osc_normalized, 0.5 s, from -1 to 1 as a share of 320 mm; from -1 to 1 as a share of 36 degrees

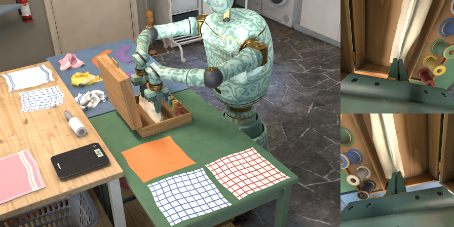R 563 -80 887, 2 1 -100, 100 0 2, 2. L 565 97 885, -1 0 -100, -100 -1 1, 2. Base. Camera 1277 1754 1966, -36 -77 -52, -89 45 -5

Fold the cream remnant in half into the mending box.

[0.018, 0.001, -0.012, 0.000, 0.000, 0.000, 0.98, 0.019, -0.001, -0.014, 0.000, 0.000, 0.000, 0.98, 0.000, 0.000, 0.000]
